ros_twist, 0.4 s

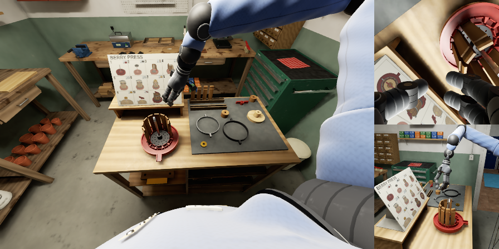R 667 -36 1119, 22 31 -93, -73 68 5, 23, tips 0 -23 177, 15 22 178, -15 22 178. Base. Head -10 50. Camera 132 -19 1539, 63 -11 -77, -18 -98 0

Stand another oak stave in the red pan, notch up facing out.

twist: {linear: {x: 0.157, y: -0.226, z: -0.021}, angular: {x: -0.01, y: 0.00, z: 0.49}}
gripper: {position: 0.023}
thumb: {thumb_x: 0.000, thumb_y: 0.000, thumb_z: 0.000}
index: {index_x: 0.000, index_y: 0.000, index_z: 0.000}
middle: {middle_x: 0.000, middle_y: 0.000, middle_z: 0.000}
cmd_vel: {linear: {x: 0.000, y: 0.000}, angular: {z: 0.000}}
head: {pan: 0.00, tilt: 0.00}
